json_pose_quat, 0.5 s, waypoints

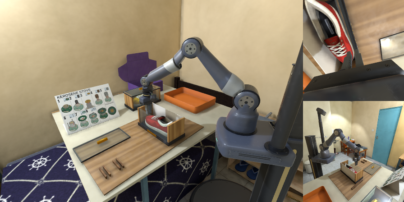R 604 -85 950, 0 0 -100, 57 82 0, 13. Base. Camera 286 850 1480, 27 -87 -41, -96 -28 -4
{"arm": {"position": [0.604, -0.085, 0.950], "rotation": [0.002, -0.299, -0.954, -0.001], "gripper": 0.013}, "base": [0.000, 0.000, 0.000]}

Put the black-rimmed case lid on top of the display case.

{"arm": {"position": [0.603, -0.085, 0.986], "rotation": [0.001, -0.299, -0.954, 0.000]}}
